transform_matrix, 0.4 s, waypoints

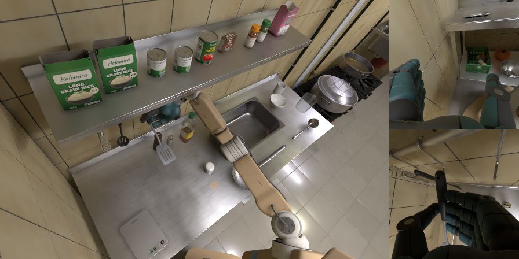R 664 -633 1287, 59 13 -79, -50 -71 -49, 12, tips 0 -48 181, 43 -10 168, 14 -10 168, -14 -10 168, -43 -10 168. L 228 223 828, 79 -43 -43, -52 -84 -12, 156, tips 0 97 180, 43 -93 183, 14 -93 183, -14 -93 183, -43 -93 183. Camera 515 -16 2130, -7 -58 -81, -97 -15 18
right matrix: 0.628 -0.502 0.595 0.664 -0.692 -0.710 0.131 -0.633 0.356 -0.494 -0.793 1.287; gripper: 0.012; thumb: 0.000 -0.048 0.181; index: 0.043 -0.010 0.168; middle: 0.014 -0.010 0.168; ring: -0.014 -0.010 0.168; little: -0.043 -0.010 0.168
left matrix: 0.315 -0.521 0.793 0.228 -0.325 -0.844 -0.426 0.223 0.892 -0.124 -0.435 0.828; gripper: 0.156; thumb: 0.000 0.097 0.180; index: 0.043 -0.093 0.183; middle: 0.014 -0.093 0.183; ring: -0.014 -0.093 0.183; little: -0.043 -0.093 0.183

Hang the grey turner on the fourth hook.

right matrix: 0.567 -0.449 0.691 0.670 -0.639 -0.769 0.024 -0.639 0.520 -0.455 -0.723 1.272; gripper: 0.000; thumb: 0.000 -0.027 0.177; index: 0.043 -0.014 0.165; middle: 0.014 -0.014 0.165; ring: -0.014 -0.014 0.165; little: -0.043 -0.014 0.165
left matrix: 0.313 -0.521 0.794 0.228 -0.324 -0.844 -0.427 0.223 0.893 -0.124 -0.434 0.828
